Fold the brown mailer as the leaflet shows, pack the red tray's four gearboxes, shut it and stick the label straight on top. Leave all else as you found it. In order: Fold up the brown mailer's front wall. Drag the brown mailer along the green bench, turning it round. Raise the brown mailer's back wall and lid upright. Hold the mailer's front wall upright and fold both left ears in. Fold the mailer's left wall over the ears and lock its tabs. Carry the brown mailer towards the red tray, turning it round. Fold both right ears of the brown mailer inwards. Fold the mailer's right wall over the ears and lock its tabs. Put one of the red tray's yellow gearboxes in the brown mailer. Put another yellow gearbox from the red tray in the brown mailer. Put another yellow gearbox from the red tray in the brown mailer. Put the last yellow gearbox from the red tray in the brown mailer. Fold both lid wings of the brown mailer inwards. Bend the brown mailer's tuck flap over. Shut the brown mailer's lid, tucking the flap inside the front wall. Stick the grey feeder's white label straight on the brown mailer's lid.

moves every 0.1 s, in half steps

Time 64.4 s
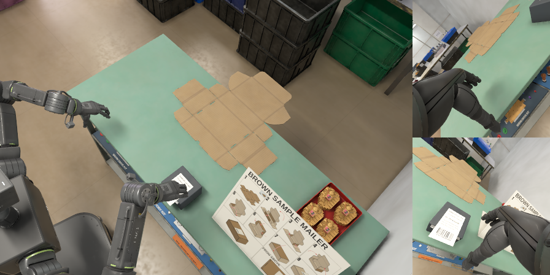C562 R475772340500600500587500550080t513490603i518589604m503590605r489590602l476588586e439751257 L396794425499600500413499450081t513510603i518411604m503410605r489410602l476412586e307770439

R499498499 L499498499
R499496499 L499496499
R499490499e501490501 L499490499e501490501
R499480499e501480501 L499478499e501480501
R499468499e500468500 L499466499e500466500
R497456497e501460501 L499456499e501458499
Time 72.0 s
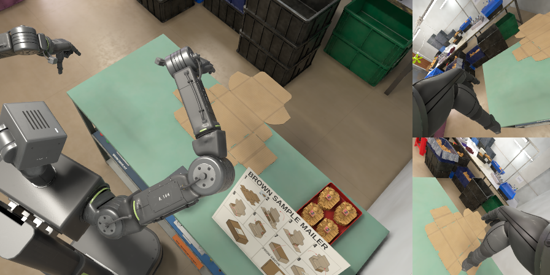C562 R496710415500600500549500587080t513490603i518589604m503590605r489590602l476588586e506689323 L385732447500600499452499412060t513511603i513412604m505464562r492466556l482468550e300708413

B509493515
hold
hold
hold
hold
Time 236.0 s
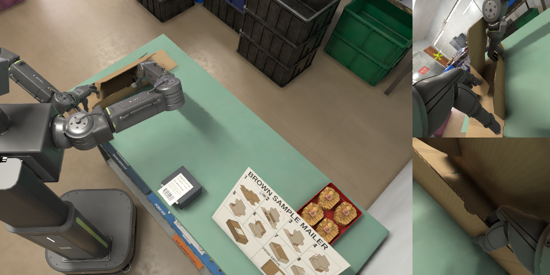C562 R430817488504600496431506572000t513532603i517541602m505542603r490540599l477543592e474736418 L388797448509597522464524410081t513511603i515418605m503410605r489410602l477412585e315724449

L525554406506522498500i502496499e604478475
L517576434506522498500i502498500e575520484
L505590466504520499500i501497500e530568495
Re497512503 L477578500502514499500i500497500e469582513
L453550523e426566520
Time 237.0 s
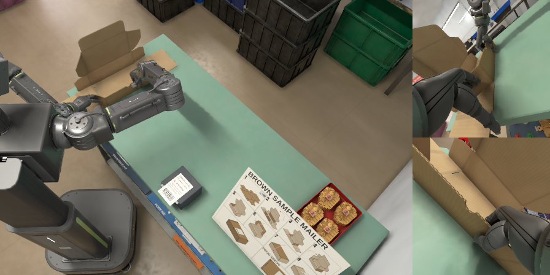C562 R429817489504600496431506572000t513532603i517541602m505542603r490540600l477543592e474736417 L382814451512596524456527415081t513511603i518411604m504411605r490411602l477412586e309739449

L543500555500462500500e550520492
L552500537500464500500e583490489
L556500525502468499500i500497499e601472485
L557500516502474499500e601468478
L555500512502476499500i501496499e593474475
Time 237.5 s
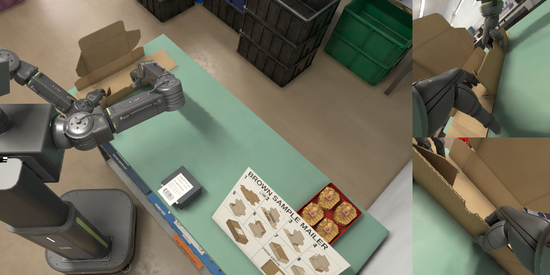C562 R430817488504600496431506572000t514532603i517541602m505542603r490540600l477543592e474736417 L394814459505596527480527406081t513511603i517412605m503411605r489410602l476412586e325738447

Re496504506 L555498504500480500500e582482473
R500524494 L552500496500486500500e567494474
L538500493i502498499e544498480
L519502495
hold
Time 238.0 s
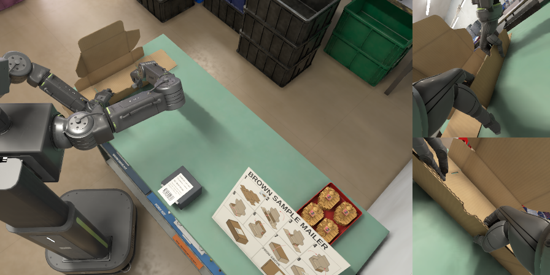C562 R430817488504600497431505572000t514532603i517541602m505542603r490540600l477543592e474735418 L402814459503596528489528405081t513511603i516410604m503411605r489410602l476412586e338735442

L497500499i503499500
L473484501498510501500i504499500
L444462503498520501500e425468534
L420436495501530502500e380462544
Re495508508 L413422483502538499500e359468538
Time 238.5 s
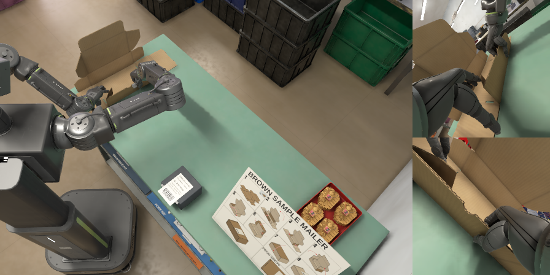C562 R430817488504600496431505572000t514532603i517541602m505542603r490540600l477543592e474736418 L395808459505596527480527406081t513511603i520409604m503411605r489410602l476412586e327731446

L421434475506540498500i499501500e365486528
Re497512503 L432458476509538495500i498501500e381502513
L441478479512536493500i498501500e402504506
L444488480514534491500e403512501
L446488479514534491500e403510497
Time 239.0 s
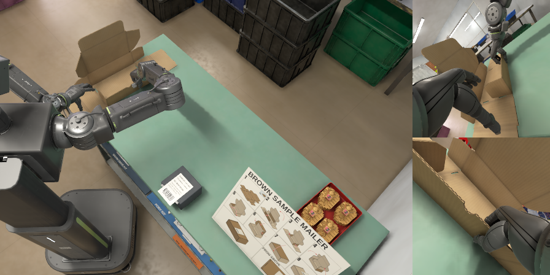C562 R430817488504600496431506572000t513532603i517541602m505542603r490540600l477543592e474736418 L379798454518593531455536419081t513511603i518411604m503411605r489410602l476412586e302729450

L443490478514532491500e401510491
L444488480516534490500e398510484
Re497512503 L448488480514532491500e396514476
L464492488509522495500e424516479
L481496494e461512486
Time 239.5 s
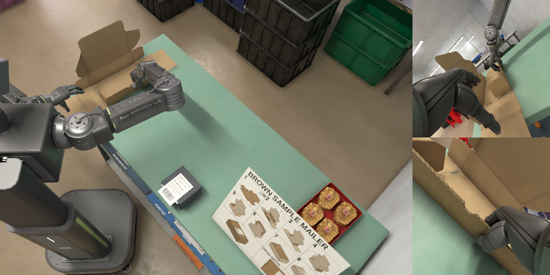C562 R430817488505600496431506572000t513532603i517541602m505542603r490540600l477543592e474736417 L369795450531589535441547434081t513511603i518411604m503411605r489410602l476412586e281732446

Le488504496
hold
L501502502500500500500
hold
hold
L483504511498496501500t500495502i500507502m500503500r500503500l501502501e475512490
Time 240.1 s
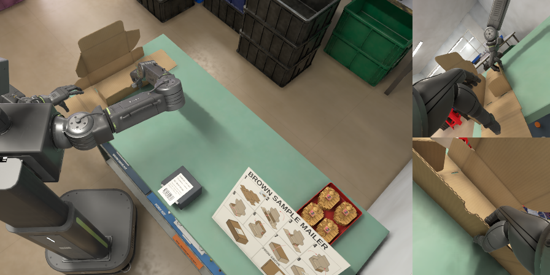C562 R430817488504600496431506572000t513532603i517541602m505542603r490540600l477543592e474736417 L369796450531588535441547435081t513511603i518411604m503411605r489410602l476412586e280733446

L463508520496492501500t500490502i500513502m500508500r500508500l501506503e448516480
L448512525494490502500t500487501i500515501m500512500r500512500l501508504e437514474
L444514529495490504500i500511500m500512500r500511500l500507503e439512471
L448514532493490505500i500509499m500512500r500511500l500507503e440514469
L449516535493488505500t500497499i500511500m500512500r500512500l500508502e447510470
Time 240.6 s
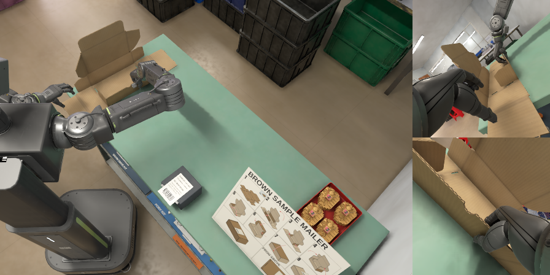C562 R430817488504600496431506572000t513532603i517541602m505542603r490540600l477543592e474736417 L359798455527590534444543429056t513496606i518429605m503426605r489425602l477422590e268736441

L452518539493488505500t500497498i500511500m500512500r500512500l500512501e460502476
L456520542495488504500t500491499i500505500m500511500r500511500l500513500e470494483
L462524548495488504500t500490500i500504500m500505500r500505500l500509500
L467524550495490504500t500489500m500503500r500504500
L472524553495490504500t501490499i500508499m500503499
